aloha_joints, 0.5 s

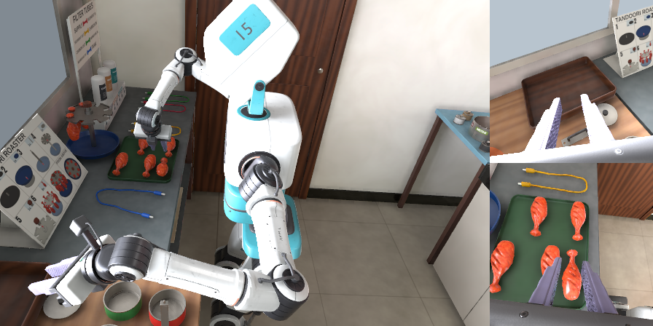R joints 108 30 -116 110 -88 102 -13, 406 -259 947, -2 -55 -83, -100 4 0, 36. L joints 116 100 -94 98 -74 62 -21, 494 517 1127, 76 -24 -60, -30 -95 0, 35. Torso joints 362. Base. Camera 161 998 1793, -7 -81 -58, -100 1 10
[2.019, 1.744, -1.634, 1.715, -1.292, 1.079, -0.358, 0.28, 1.890, 0.527, -2.027, 1.916, -1.529, 1.784, -0.228, 0.28, 0.362, 0.000, 0.000, 0.000]

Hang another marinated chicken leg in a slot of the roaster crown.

[2.019, 1.744, -1.633, 1.715, -1.291, 1.080, -0.358, 0.28, 1.785, 0.149, -2.154, 1.531, -1.517, 1.836, -0.253, 0.28, 0.362, 0.000, 0.000, 0.001]
